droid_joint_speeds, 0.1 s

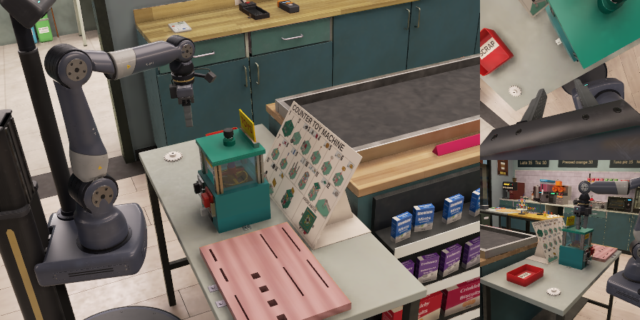R joints -33 7 86 0 87 33, 351 188 1067, 0 0 -100, -1 -100 0, 55. Torso joints 416. Base. Camera 376 -1390 1805, 7 87 -50, 99 -12 -7

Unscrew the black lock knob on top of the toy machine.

[0.18, 0.04, -0.15, 0.00, 0.12, 0.22, 0.52, 0.000, 0.000, 0.000, 0.00]
